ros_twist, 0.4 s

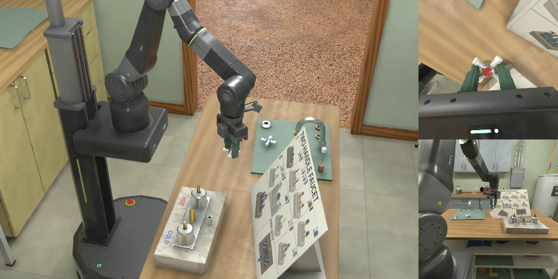R 493 -228 154, 0 1 -100, 69 -72 -1, 31. Base. Camera 710 -1483 1171, -18 77 -61, 98 22 0

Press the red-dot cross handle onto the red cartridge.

twist: {linear: {x: -0.113, y: -0.252, z: 0.062}, angular: {x: 0.00, y: 0.00, z: 0.01}}
gripper: {position: 0.000}
cmd_vel: {linear: {x: 0.000, y: 0.000}, angular: {z: 0.000}}
